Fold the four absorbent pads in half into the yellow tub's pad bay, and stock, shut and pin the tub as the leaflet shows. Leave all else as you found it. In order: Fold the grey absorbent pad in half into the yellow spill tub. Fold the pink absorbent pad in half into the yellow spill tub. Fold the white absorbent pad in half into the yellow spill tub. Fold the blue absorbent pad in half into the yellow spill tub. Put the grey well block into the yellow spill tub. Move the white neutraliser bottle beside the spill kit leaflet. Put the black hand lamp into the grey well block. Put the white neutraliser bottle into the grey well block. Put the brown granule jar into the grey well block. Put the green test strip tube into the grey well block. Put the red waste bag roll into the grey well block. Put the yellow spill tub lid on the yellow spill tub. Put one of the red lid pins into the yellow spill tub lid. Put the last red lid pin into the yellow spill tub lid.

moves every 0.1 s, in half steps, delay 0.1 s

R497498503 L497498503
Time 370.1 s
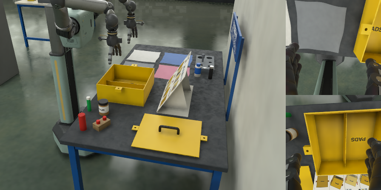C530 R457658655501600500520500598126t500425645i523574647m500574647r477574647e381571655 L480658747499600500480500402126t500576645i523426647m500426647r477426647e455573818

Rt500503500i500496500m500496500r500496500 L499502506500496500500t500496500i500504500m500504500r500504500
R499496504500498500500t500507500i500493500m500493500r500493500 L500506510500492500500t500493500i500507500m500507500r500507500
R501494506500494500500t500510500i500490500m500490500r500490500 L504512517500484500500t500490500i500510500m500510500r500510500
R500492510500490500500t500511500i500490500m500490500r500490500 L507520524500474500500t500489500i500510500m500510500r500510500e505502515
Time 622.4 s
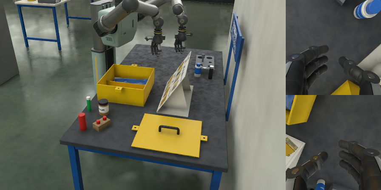C530 R532680735499600500464500593020t500480645i523518647m500518646r477518646e485582681 L576681751500600499536499407020t500520645i523482646m500482646r477482647e561584823

B513513555
B511511546
B509509537
B506506525
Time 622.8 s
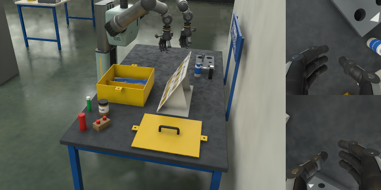C530 R548680753499600500449500586020t500480645i523518647m500518646r477518646e511582693 L588680777500600499551499414020t500520645i523482646m500482646r477482647e561584845

B503504514
hold
hold
hold
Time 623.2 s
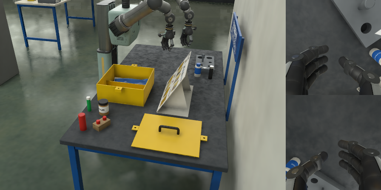C530 R552680760499600500444500583020t500480645i523518647m500518646r477518646e518582697 L591680786500600499556499417020t500520645i523482646m500482646r477482647e560584852

hold
hold
hold
hold
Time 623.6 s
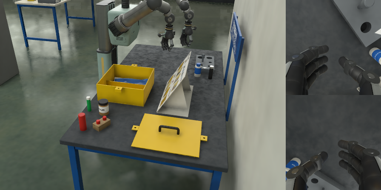C530 R551680759499600500444500583020t500480645i523518647m500518646r477518646e518582697 L591680785500600499556499417020t500520645i523482646m500482646r477482647e560584851

hold
R510498494500496500500t500498500i500502500m500502500r500502500 L504498501500494500500t500502500i500498500m500499500r500498499
R525500487500490500500t500495500i500506500m500506500r500506500 L514498501500488500500t500505500i500495500m500495500r500495499
R546502478500480500500t500491500i500509500m500509500r500509500 L526500502500480500500t500509500i500491500m500492500r500492500
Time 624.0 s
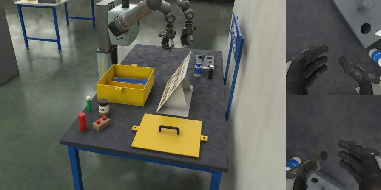C530 R553679758499600500442500582022t500479645i523519647m500519646r477518646e518582697 L592680785500600499558499419021t500520645i523481646m500481646r477481646e560584851

R562502469500474500500t500489500i500511500m500511500r500511500 L536500504500472500500t500511500i500489500m500489500r500489500
R572500465500470500500t500488500i500511500m500512500r500512500 L542498503500468500500t500511500i500489500m500489500r500489500
R578500462500468498500t500488500i500511500m500511500r500511500e510500519 L546498504500464500500t500508500r500492500
R580500463500468498500r500508500 L546498504500464500500
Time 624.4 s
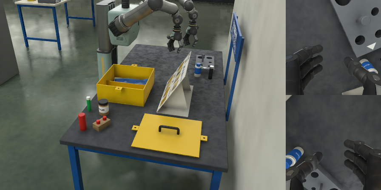C530 R568680752499600500427499569045t500468645i523531647m500531647r477531646e520583698 L601680786500600499574500433044t500531645i523470646m500470646r477470646e562587849

R578498464500468498500 L544498504500464500500
R576500462500468500500 L544498506500464498500
R578500462500468500500 L544498504500464498500
R578502462500468498500 L544500504500466500500
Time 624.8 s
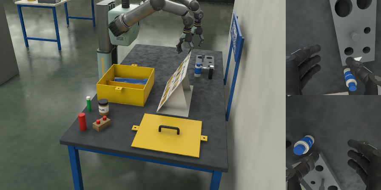C530 R585680743499600500413499549057t500462645i523536647m500536646r477537646e523584704 L611680787500600499590500455049t500534645i523467646m500467646r477467646e564590845

R578504464500470498500e534532541 L547504502500466500500
R572512471498474498500e541550538 L546514498500472498500
R564524480498482498500e542558540 L543524493500480498500
R549532491500490498500e539556538 L535534490500490500500
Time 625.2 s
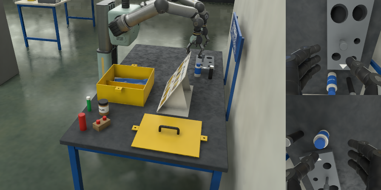C530 R602682737499600500405499530057t500461645i523537647m500536646r477537646e530590712 L621683787500600499597500477049t500534645i523467646m500467646r477467646e566595839

R535532498e532552532 L530536486
R520524501e523540524 L519528490
R510516500 L508516494
R502506500 L502504498
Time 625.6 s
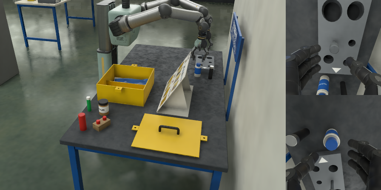C530 R609689736499600501404499528057t500461645i523537647m500536646r477537646e536600718 L628690784499600499598500479049t500534645i523467646m500467646r477467646e568601831

R498500502
hold
hold
R492488500t500502500i500498500m500498500r500498500 L496502501
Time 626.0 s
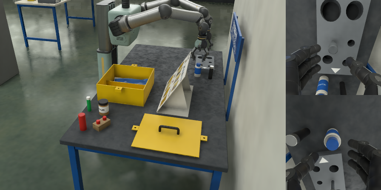C530 R610689736500600501404499528057t500461645i523537647m500536646r477537646e536601718 L628690784500600499598500479049t500534645i523467646m500467646r477467646e568602830

R485474503t500505500i500495500m500495500r500495500 L496504501
R472458506500504500500 L496506501
R459450509500510500500t500505500i500495500m500495500r500495500 L496508499
R454460514500520500500t500505500i500495500m500495500r500495500 L496512499
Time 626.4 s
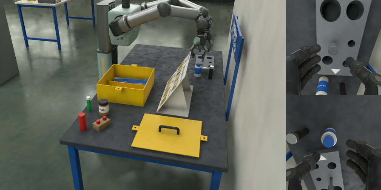C530 R606683737500600500405500530050t500465645i523533647m500533647r477533646e534597716 L628692784500600499598500479049t500534645i523467646m500467646r477467646e568603830

R453478518500528502500t500505500i500495500m500495500r500495500 L496512499
R456490521500532502500t500505500i500495500m500495500r500495500 L496512501
R458494521500532500500t500505500i500495500m500495500r500495500e489490483 L498514502
R456496521500532500500t500505500i500495500m500495500r500495500e488484489 L498514502
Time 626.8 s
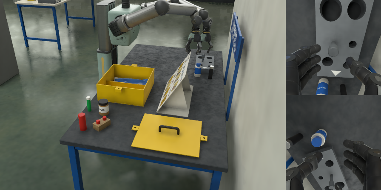C530 R597679741500600500413500549039t500470645i523527647m500527647r477527646e530592709 L628695784500600499598500479049t500534645i523467646m500467646r477467646e569604830

R456494523500532500500t500505500i500495500m500495500r500495500e491488488 L496512501
R456494521500530500500t500505500i500495500m500495500r500495500e492490490 L496510501
R456496521500532500500t500505500i500495500m500495500r500495500e490488491 L496512501
R458496521500532500500t500505500i500495500m500495500r500495500e492494492 L496512501
